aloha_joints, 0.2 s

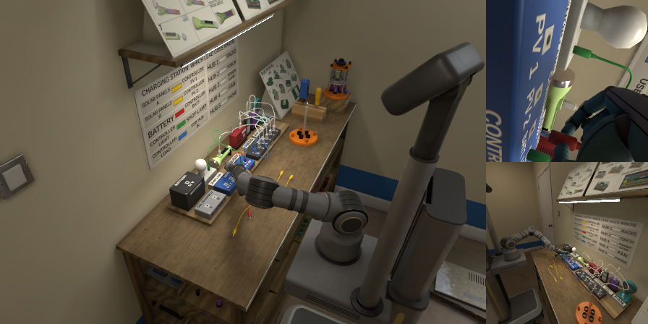R joints -28 72 -57 98 38 -20 -34, 576 -276 81, 6 -87 -49, 99 -1 14, 2, tips 14 28 90, 16 46 92, 6 38 52. Torso joints 572. Base. Camera 16 789 1002, 36 -72 -60, -90 -44 0
[-0.484, 1.262, -0.988, 1.706, 0.658, -0.342, -0.591, 0.02, 0.014, 0.028, 0.090, 0.016, 0.046, 0.092, 0.006, 0.038, 0.052, 0.572, 0.000, 0.000, 0.000]

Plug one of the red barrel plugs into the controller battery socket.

[-0.479, 1.276, -0.986, 1.698, 0.666, -0.347, -0.589, 0.01, 0.016, 0.041, 0.083, 0.018, 0.034, 0.085, 0.006, 0.038, 0.052, 0.572, 0.000, 0.000, 0.000]
